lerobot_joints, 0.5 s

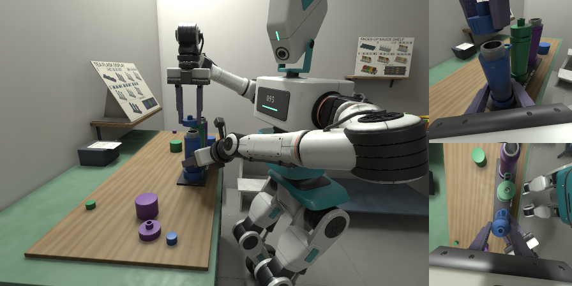R joints 112 13 -82 81 -70 106 -173, 435 -23 229, 0 0 -100, -91 42 0, 50. L joints 96 51 -112 126 -115 14 20, 428 -11 81, 30 -81 -50, -94 -34 0, 57. Torso joints 298. Base. Camera 563 660 394, -28 -90 -33, -96 30 2
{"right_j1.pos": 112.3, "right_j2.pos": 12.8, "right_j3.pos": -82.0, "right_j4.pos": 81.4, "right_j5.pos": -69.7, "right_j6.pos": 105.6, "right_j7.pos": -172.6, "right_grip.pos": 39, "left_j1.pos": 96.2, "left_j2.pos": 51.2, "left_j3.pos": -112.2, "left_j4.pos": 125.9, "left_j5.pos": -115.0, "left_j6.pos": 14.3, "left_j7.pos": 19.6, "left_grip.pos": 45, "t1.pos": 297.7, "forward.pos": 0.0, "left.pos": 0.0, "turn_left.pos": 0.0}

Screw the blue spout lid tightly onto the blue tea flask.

{"right_j1.pos": 106.2, "right_j2.pos": 11.2, "right_j3.pos": -75.5, "right_j4.pos": 83.4, "right_j5.pos": -75.4, "right_j6.pos": 109.0, "right_j7.pos": -172.2, "right_grip.pos": 32, "left_j1.pos": 96.0, "left_j2.pos": 51.2, "left_j3.pos": -112.2, "left_j4.pos": 125.9, "left_j5.pos": -115.2, "left_j6.pos": 14.3, "left_j7.pos": 19.7, "left_grip.pos": 36, "t1.pos": 298.0, "forward.pos": 0.0, "left.pos": 0.0, "turn_left.pos": 0.0}
